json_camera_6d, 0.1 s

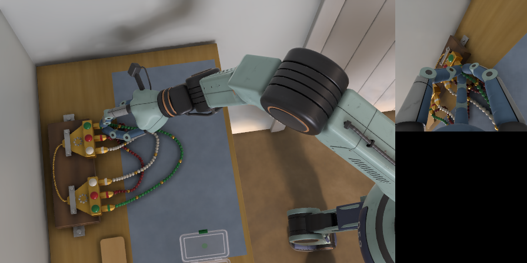R -197 -16 1324, -87 26 42, 48 19 86, 2, tips 0 -7 142, 8 6 147, -8 6 148. Base. Camera 1299, 1 -30 -96
{"arm": {"position": [-0.197, -0.016, 1.324], "rotation": [-0.144, -0.945, 0.294, 0.477, 0.194, 0.857], "gripper": 0.002, "thumb": [0.000, -0.007, 0.142], "index": [0.008, 0.006, 0.147], "middle": [-0.008, 0.006, 0.148]}, "base": [0.000, 0.000, 0.000]}

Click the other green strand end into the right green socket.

{"arm": {"position": [-0.204, -0.014, 1.327], "rotation": [-0.142, -0.944, 0.298, 0.490, 0.194, 0.850], "gripper": 0.052, "thumb": [0.000, 0.022, 0.119], "index": [-0.035, -0.020, 0.095], "middle": [0.035, -0.020, 0.094]}, "base": [0.000, 0.000, 0.000]}
